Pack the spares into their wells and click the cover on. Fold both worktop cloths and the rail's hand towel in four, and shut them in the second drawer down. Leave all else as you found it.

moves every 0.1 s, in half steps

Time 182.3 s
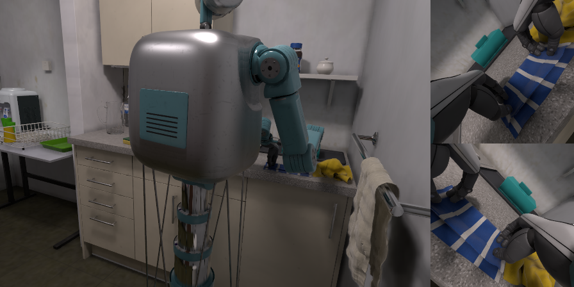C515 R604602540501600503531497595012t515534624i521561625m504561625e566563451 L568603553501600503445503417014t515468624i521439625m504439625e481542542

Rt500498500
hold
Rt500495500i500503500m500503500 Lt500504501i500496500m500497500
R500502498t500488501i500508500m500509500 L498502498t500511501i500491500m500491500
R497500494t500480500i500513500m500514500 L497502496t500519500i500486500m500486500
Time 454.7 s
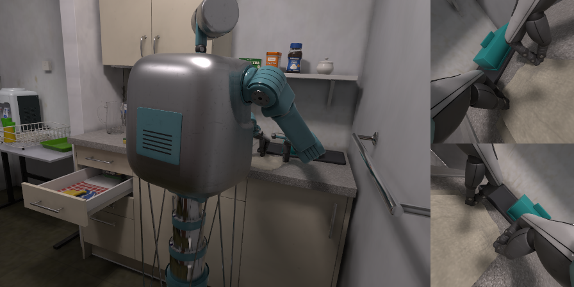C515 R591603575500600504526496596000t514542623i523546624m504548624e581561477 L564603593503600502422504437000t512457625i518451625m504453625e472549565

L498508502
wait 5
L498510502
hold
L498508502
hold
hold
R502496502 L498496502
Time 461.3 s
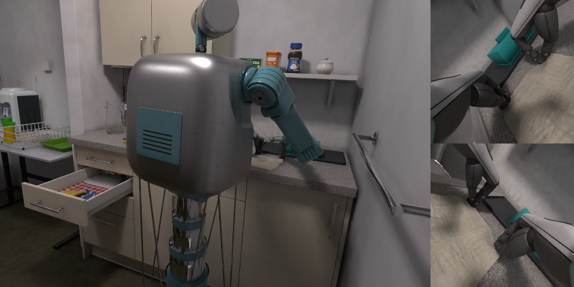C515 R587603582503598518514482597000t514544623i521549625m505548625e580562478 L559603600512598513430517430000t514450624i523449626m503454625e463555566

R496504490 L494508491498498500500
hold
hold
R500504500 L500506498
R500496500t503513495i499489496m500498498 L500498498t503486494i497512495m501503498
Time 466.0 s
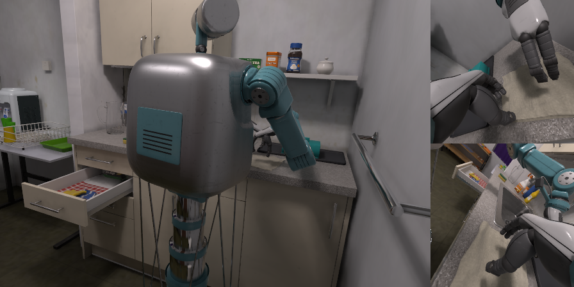C515 R552589556497600506422494563070t515504624i521589626m504589625e574568474 L553589589506600499401506510045t515483625i521423626m504423625e457544576

R445502487498464498500 L498502486499532504500
R449502488497464496500 L500502486499530504500
R454502489499466496500 L500502488498528502500
R462502492500474498500 L498502490498522502500
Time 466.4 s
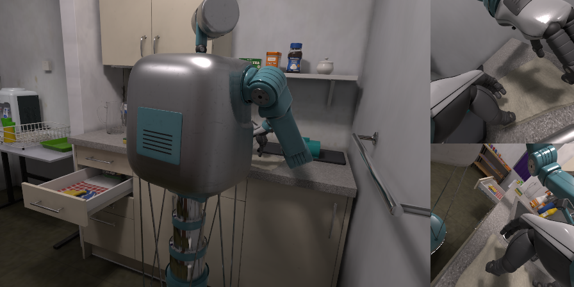C515 R542590554498600504409497541070t515504624i521589626m504589625e572567479 L552590586503600497405504531045t515483625i521423626m504423625e461542575

R474502492500484500500 L499502494500516502500
R487500496500492500500
R496500499 L502500498
hold
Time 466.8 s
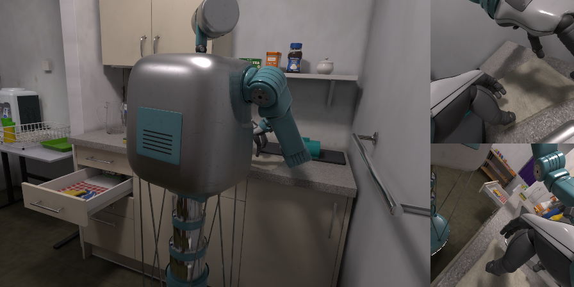C515 R539590553498600504407497536070t515504624i521589626m504589625e572567480 L552590585502600497407503536045t515483625i521423626m504423625e463542575

L500500500
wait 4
L500502502
hold
L500500500
hold
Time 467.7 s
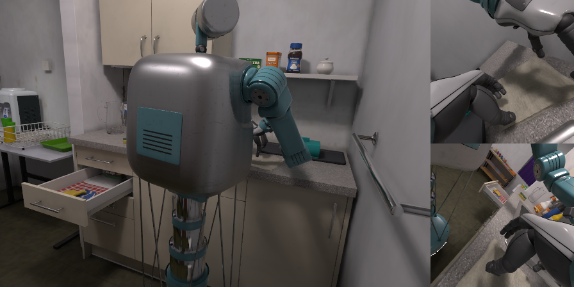C515 R539590553498600504407497536070t515504624i521589626m504589625e571567480 L552590585502600497407503536045t515483625i521423626m504423625e463542575

B503500495
B510501481
B517502466
B520502461
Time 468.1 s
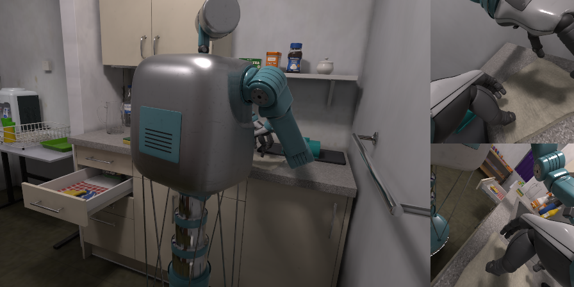C515 R547590553498600504410497543070t515504624i521589626m504589625e574567478 L563590584502600497409503542045t515483625i521423626m504423625e470542579

B517502468
B508501485
hold
hold
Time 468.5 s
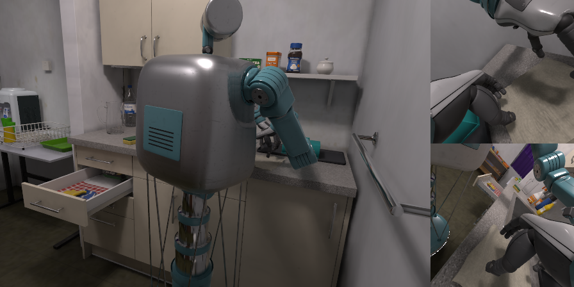C515 R552590553498600504412497547070t515504624i521589626m504589625e576567477 L569590584502600497411503546045t515483625i521423626m504423625e479542583

hold
hold
hold
hold
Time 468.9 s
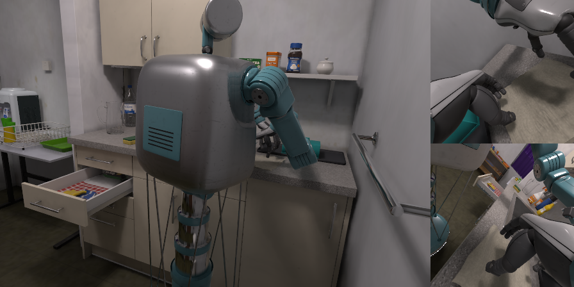C515 R552590553498600504412497547070t515504624i521589626m504589625e576567477 L568590584502600497411503546045t515483625i521423626m504423625e478542583

R500506500
R502516502498500500500
R502520502
R502518502
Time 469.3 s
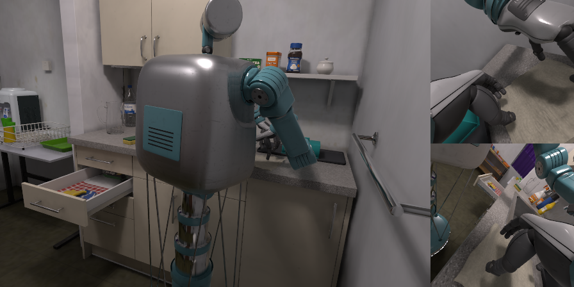C515 R552593553498600503412497547070t515504624i521589626m504589625e575568476 L569590584502600497411503546045t515483625i521423626m504423625e478542583

R502516502498502500500
R502518502
R500518502
R500518500
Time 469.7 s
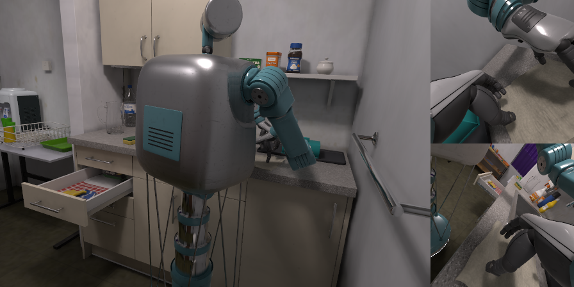C515 R553597553498600502412497547070t515504624i521589626m504589625e575568476 L569590584502600497411503546045t515483625i521423626m504423625e478542583

R502518500498500502500
R502518500
R500516500
R498516498
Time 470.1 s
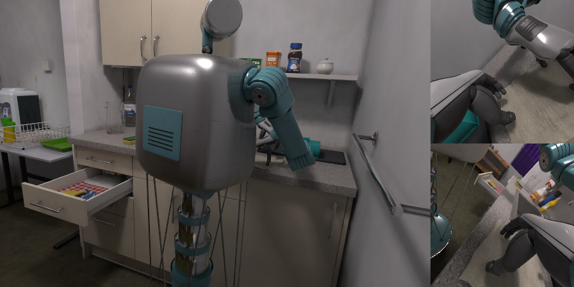C515 R553600553497600501412497548070t515504624i521589626m504589625e574569476 L569590584502600497411503546045t515483625i521423626m504423625e478542583

R495510493
R494504487
R494500485
R494500485
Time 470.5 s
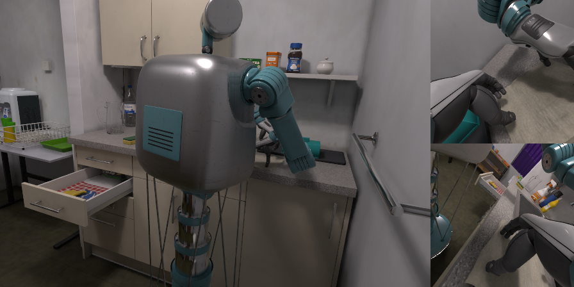C515 R551601551497600501412497547070t515504624i521589626m504589625e574570473 L569590584502600497411503546045t515483625i521423626m504423625e478542583

hold
hold
R500500500
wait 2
R500504500
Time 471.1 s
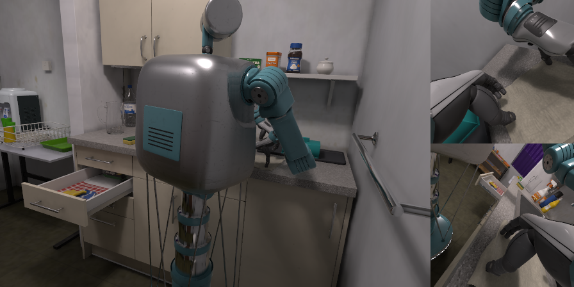C515 R551601550497600501412497548070t515504624i521589626m504589625e574571472 L568590584502600497411503546045t515483625i521423626m504423625e478542583

R500506498
R497504496
R497502494
R497502492
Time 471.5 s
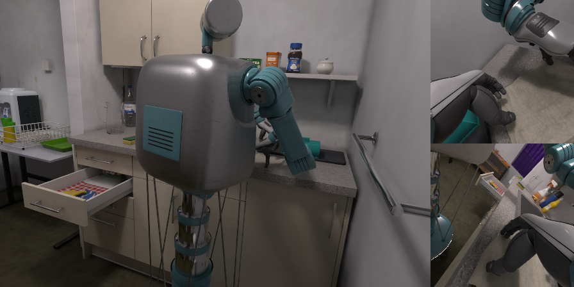C515 R551602549497600501412497547070t515504624i521589626m504589625e573571471 L568590584502600497411503546045t515483625i521423626m504423625e478542583

R497500492
R497500492
R495500493
R495500493
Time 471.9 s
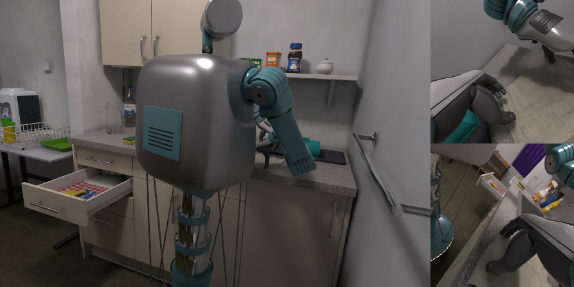C515 R550602547497600501412497548070t515504624i521589626m504589625e573571470 L568590584502600497411503546045t515483625i521423626m504423625e478542583

R497500492
R497500492
R497500494
R497500496
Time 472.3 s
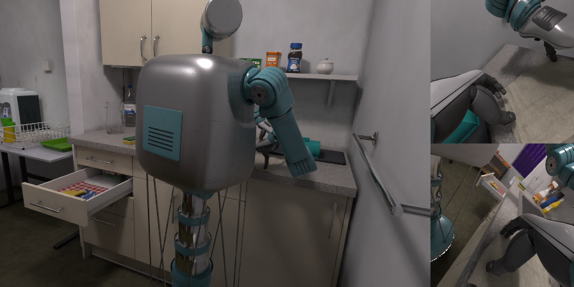C515 R549602546497600501412497547070t515504624i521589626m504589625e573572468 L568590584502600497411503546045t515483625i521423626m504423625e478542583

hold
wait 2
R502494502502502498500t500507500i500495500m500494500 L497510496500502500500t501501500i500499500
R503486504i500490500m500489500 L497518492500506500500
R503482508502504500500t500506500i500490500 L496524490500506500500
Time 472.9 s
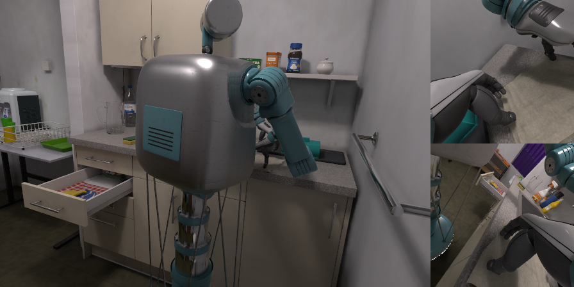C515 R549601546498600502412497548060t515509624i521584626m504584625e574572468 L568592583502600497412503548046t515484625i521423626m504423625e478542583

R504482512502504500500t500505500i500496500m500495500 L494524491500504500500
R505490517t500505500i500497500m500498500 L494522491
R504496522t500501500i500499500 L495520493500502500500
R504502524t501507499i500493499m500497499 L497518492
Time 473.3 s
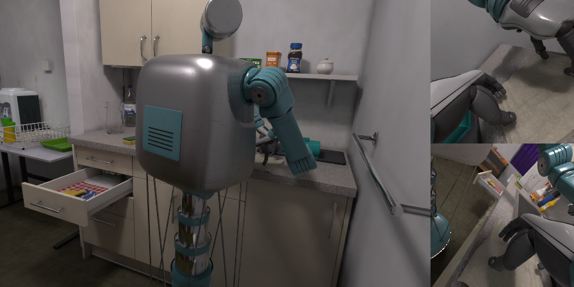C515 R550598549498600503413497550049t515514624i521579626m504578625e574571471 L567597581502600497413503550046t515484625i521422626m504423625e478545582

R505502521t500501500i500499500m500499500 L497514494
R504500514502500500500t500506500i500497500m500498500
R501500504t500499501i500503501m500501501 L500502500
Ri500502500
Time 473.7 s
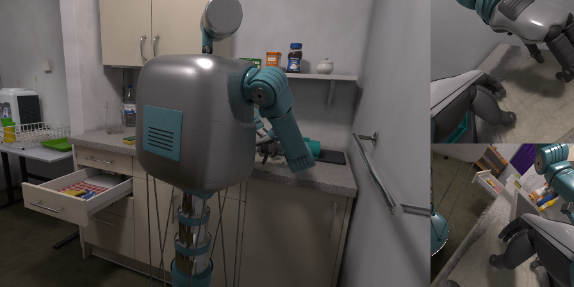C515 R551599553498600504413497550043t515518624i521576626m504577625e574570474 L567599580502600497413503550046t515484625i521422626m504423625e477546581

hold
L500502500
R500506500 L500506500
R500514500 L500512500
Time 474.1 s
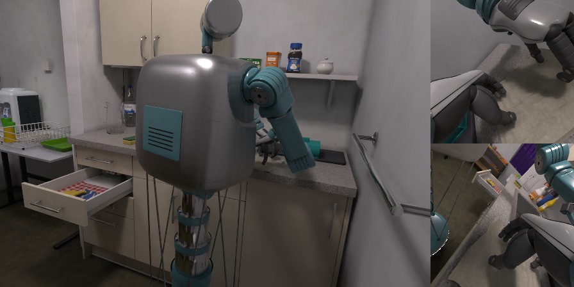C515 R551599552498600504413497550046t515516625i521578625m504578626e574570474 L567599580502600497413503550046t515484625i521422626m504423625e478546581

R500518500 L500516500
R500514500498500500500 L500516500
R500508500 L500510500
hold
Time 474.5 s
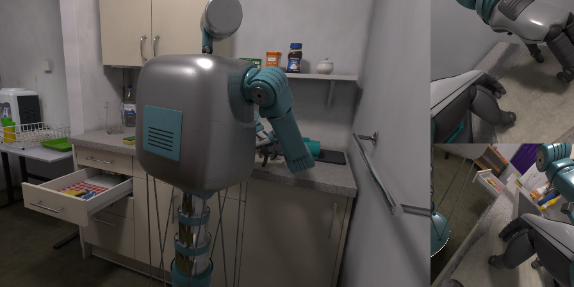C515 R551602552498600503413497550046t515516625i521578625m504578626e573570473 L567602580502600497413503550046t515484625i521422626m504423625e478547580

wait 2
R500502500 L500502500
R500504500 L500504500
R500506500 L500506498
R500506500 L500506498
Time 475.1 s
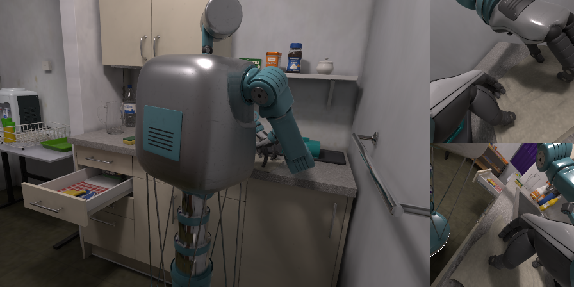C515 R551603552498600503413497550046t515516625i521578625m504578626e573570473 L567603580502600497413503550047t515484625i521422626m504423625e478547580

Rt500499500 L500508500t500500499
R500506500
hold
hold
Rt500503500i500497500m500497500 Lt500498500i500503500m500503500
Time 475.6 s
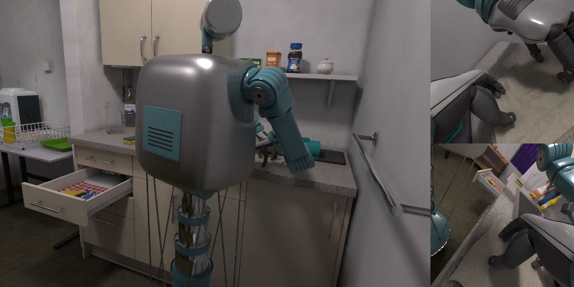C515 R551603552499600503413498550047t515516624i521578625m504578626e573570473 L567603580502600497413503550047t515484624i521422626m504423625e478547580

Rt500505500i500495500m500494500 Lt500495501i500506500m500505500
Ri500495500
Rt500505500i500495500m500494500 Li500506500m500505500
R500508500t500505500i500495500m500494500 L500508500t500495500i500506500m500505500
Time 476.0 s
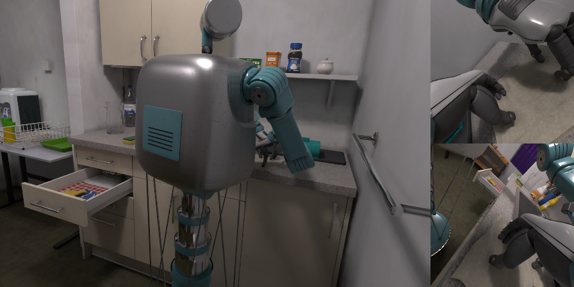C515 R551603552499600503413498550038t515518625i521572625m504571626e573570473 L567603580501600497413503550039t515482625i521429626m504428625e478547580

Rt500505500i500495500m500494500 Lt500494500i500506500m500505500
Rt500505500i500495500m500494500 Li500506500m500505500
R500506500t500506500i500495500m500494500 Lt500494500i500506500m500505500
Rt500506500i500495500m500494500 Lt500493500i500506500m500505500
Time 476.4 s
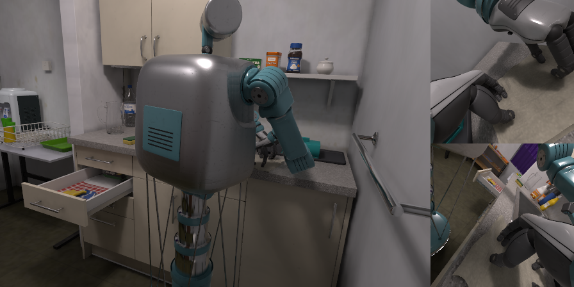C515 R551603552499600503413498550028t515521625i521566626m504563626e573570473 L567603580501600497413503550029t515479625i521436626m504434625e479547580

Rt501506500i500495500m500494500 Lt500493500i500506500m500505500
R500508500t501507500i500494500m500494500 Lt500493499i500506499m500505500
Rt501507500i500494500m500494500 L500506498t501492499i500507499m500505500
Rt500507500i500494500m500494500 Li500506500m500505500
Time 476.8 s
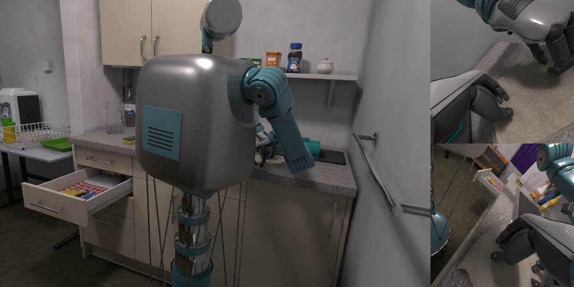C515 R551603552499600503413498550016t515526625i521559626m504556626e573570473 L567603580501600497413503550015t514473624i521444625m504440625e478547580

R500506500t500508499i500494499m500494499 L500506500t501494500m500505500
Rt500508499i500494499m500494499 L500508500t500495500i500505500m500505500
Rt500507500i500494500m500494500 Lt500494500i500506499m500506500
R500508500t501502500m500496500 Lt500498499m500507499
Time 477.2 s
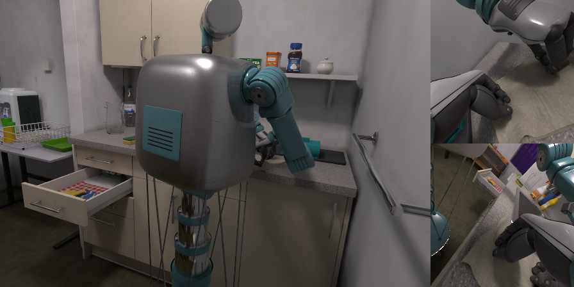C515 R551603552499600503413498550002t514534625i521553626m504548625e573570473 L567603580502600497413503550007t515470625i522450626m504444626e478547580

Ri500494499 Lt501493499i499503499m500503499
Rt501507498m500498499 Lt502485496i499507497m501505497
Rt502515496i499492497m500496498 Lt502478493i498511495m501507496
Rt502522492i499489495m501494496 Lt502479492i498512494m501508496
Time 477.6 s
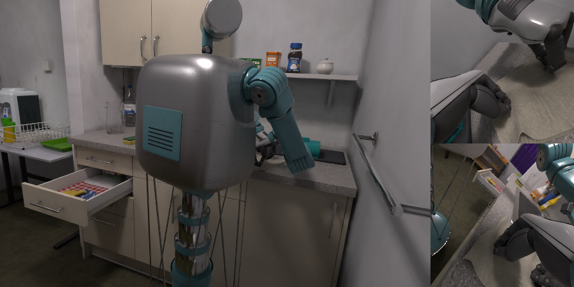C515 R551603552499600503413497550000t515538624i521548625m504545625e573570473 L567603580502600497413503550000t514462623i520454624m505450624e478547580

Rt502520492i499488494 Lm500505498
Rm500495497 L500506500
Rt503518493 L500508500
R500506500t503518493 Lt504483494m500503499
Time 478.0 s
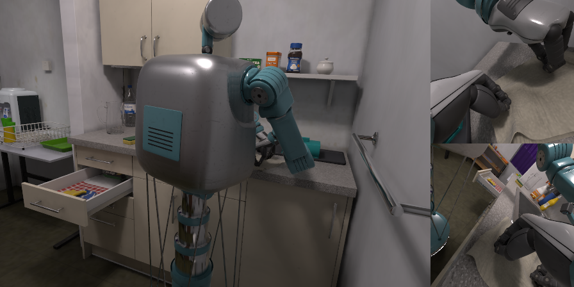C515 R551603552498600503413497550000t514541623i520548625m504544624e573571473 L567603580502600497413503550000t513460623i522455624m504452623e478548579

R500508500
Li497512494m500504498
Lt504483493
L500508500500500500500
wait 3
R500506500
hold
hold
R500508500
hold
hold
L500508502
hold
hold
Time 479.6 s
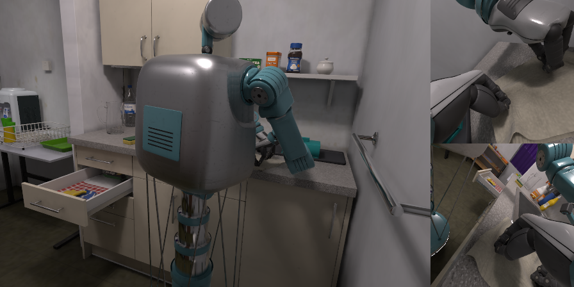C515 R551603552498600503413497550000t514541623i520548625m503544624e573571473 L567603580502600497413503550000t513459623i521454624m504453623e478548579

R500506500
hold
hold
R502508500
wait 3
Rt503513495i500491496m501499499 Lt504487495i499509496m500501500
Rt502498500i501507501m500511502 Lt503503500i501493501m499488502
R500508500t501479502i501522502m500529503 Lt502520502i501477503m500476503
Rt501473502i501528502m500528502 Lt502526502i501472502m500474503
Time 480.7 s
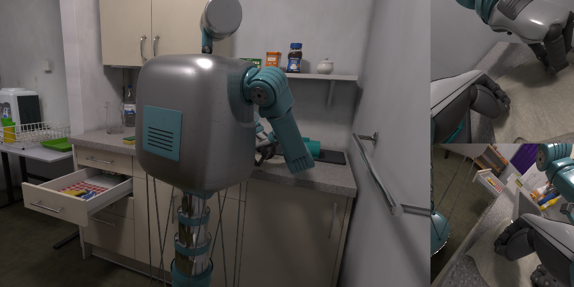C515 R551603552498600503413497550000t515539623i521553625m503554625e573571473 L567603580502600497413503550001t514462623i521449624m503444624e478548579

Rt501471501i499531500m502523500 Lt502528501i500470500m501476501
Rt501474500i499525498m502521498 Lt502525500i499472498m501478499
Rt500478499i498517497m501512499 Lt502521499i499482497m501483498
Rt500484499i500501500m500503500 Lt501516499i500497500m501493499
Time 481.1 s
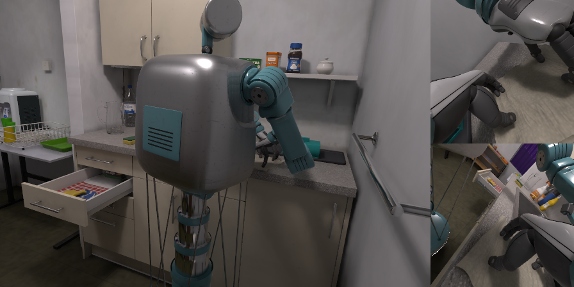C515 R551603553499600503413497550057t515512623i520586624m505583625e573571473 L567603580502600497413503550058t516487623i521414624m505415624e479547579

Rt500496500i500497501m499500500 Li501506502m500504501
Rt501514500i501491501m499497500 L496510503t500506501m499507502
Rt500501502i501497501 L496508503t500505501i500502501m499500501
Rt500505501i500497500m500497500 L496508503t500490501i500506499m500501500
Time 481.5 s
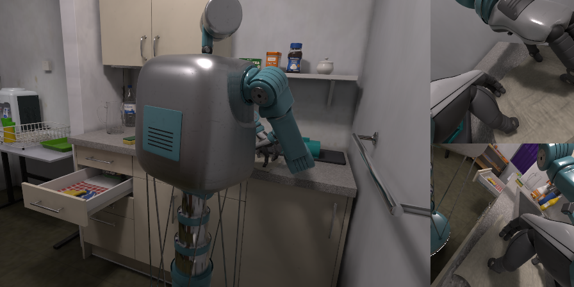C515 R551603552499600503413498550054t515512624i521580625m504581625e573570473 L567603580502600497413503550061t516495623i521419626m504417625e479547579

R500508500t501506500i500495500 L496508503t500479499i499511498m500504499
Rt501515499i500490499m500495500 Lt500475498i499513498m500507499
Rt500501500i500501500m500499500 Lt501478497i500512498m500508499
Rt500505500i500498500m500498500 L500506500t501488498i500508499m500507499
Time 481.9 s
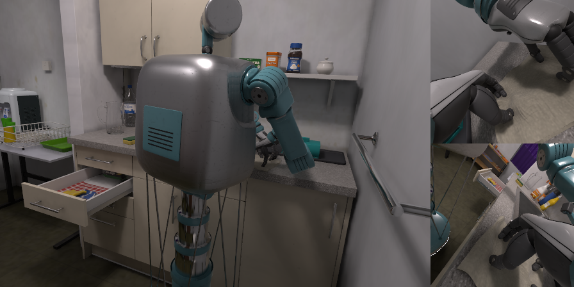C515 R551603552499600503413498550043t515518624i521574625m504578625e573570473 L567603580502600498413503550035t515476623i520431624m504422624e478547580

Rt501509499i500494500m500496500 L500504500t500496500i500504500m500506500
R500506500t501509499 Lt499502501i500500501
Rt501506500i500496500 L500504500t499504502m500503501
Ri500498500m500498500 L498506502i500499501
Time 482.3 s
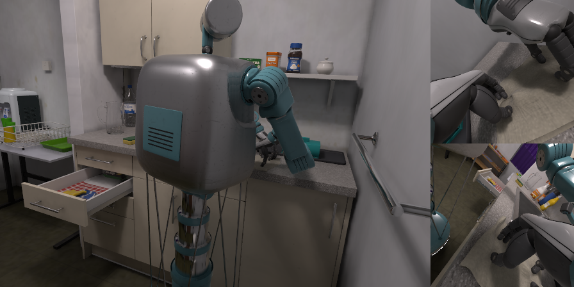C515 R551603552499600503413498550033t515523623i521570625m504574625e573570473 L567603580502600497413503550023t516470622i521436624m504428624e478548580

Rt500500501i500499500 L498508502t499504501m500502500
Rm500498500 L498508502m500502500
hold
Lt499504501
L498506502i500499501
R500506498 Lt499505502
Lt500504501
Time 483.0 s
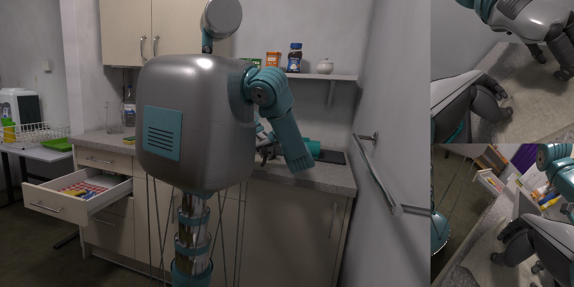C515 R551603552499600503413497550032t515523624i521569625m504572625e573570473 L567603580502600497413503550024t516472623i521436625m504429625e478548579

L498508502m500502500
R500506500t501500500 Lt500503501
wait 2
L498506502
Li501500500
R500504500
Rt500499500 Lm500501500
hold
Lm500501500
hold
Lt499502500
R500500500 L498502500i499501500
R500492500 L498494500
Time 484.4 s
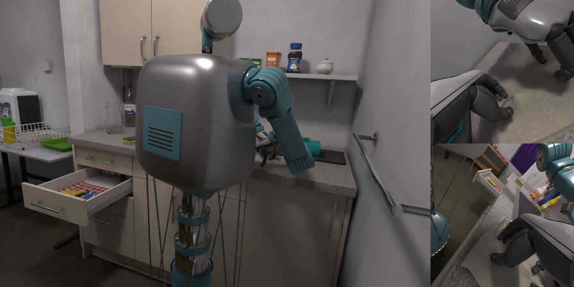C515 R551603552499600503413497550032t515523624i521569625m504572625e573570473 L567603580502600497413503550024t516472624i521436625m504431625e478547580

R500484500 L498486502
R500478500 L500478502
R500478500t500494500i500508500m500505500 L500478500t500506500i500491500m500495500
R502480500t500492500i500511500m500508500 L500480500t500511500i500485500m500490500
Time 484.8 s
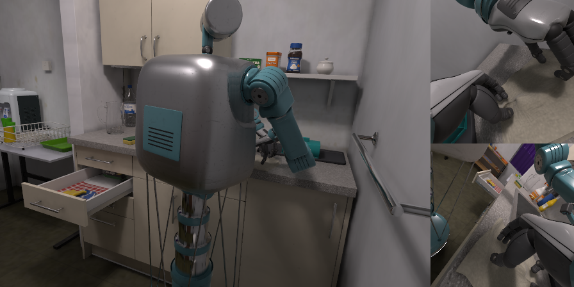C515 R551599552498600503413497550035t515521624i521571625m504573625e574570474 L567599580502600497413503550027t515475624i521435625m504431625e478546581

R502486500 L500486500t500511500i500486500m500490500
L500494500
hold
R500500500
